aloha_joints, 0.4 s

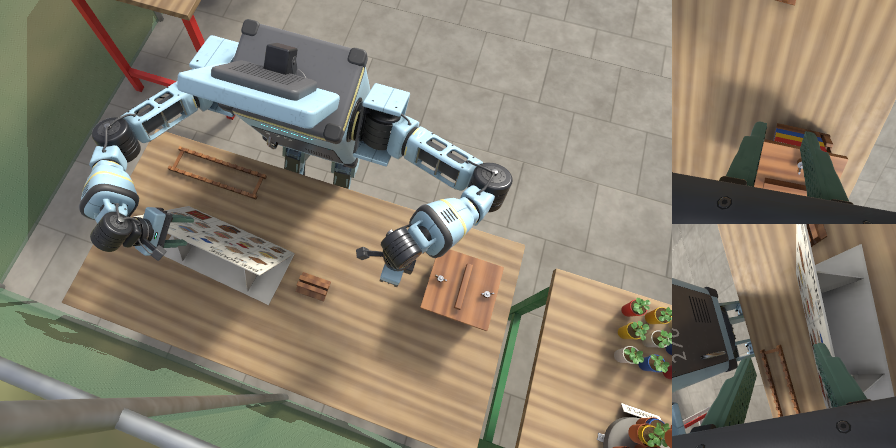R joints 119 31 -81 70 -50 108 -28, 490 -150 365, -43 38 -82, 87 -8 -49, 56. L joints 137 73 -98 110 -75 104 -52, 403 401 324, 1 -1 -100, -100 1 -1, 34. Torso joints 469. Base. Camera 720 399 1540, -30 -14 -94, -34 94 -3
[2.393, 1.279, -1.713, 1.921, -1.313, 1.821, -0.911, 0.31, 2.069, 0.535, -1.409, 1.215, -0.867, 1.890, -0.486, 0.51, 0.469, 0.000, 0.000, 0.000]

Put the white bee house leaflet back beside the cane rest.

[2.399, 1.280, -1.709, 1.922, -1.310, 1.827, -0.909, 0.31, 2.097, 0.533, -1.426, 1.207, -0.847, 1.893, -0.487, 0.51, 0.467, 0.000, 0.000, 0.000]
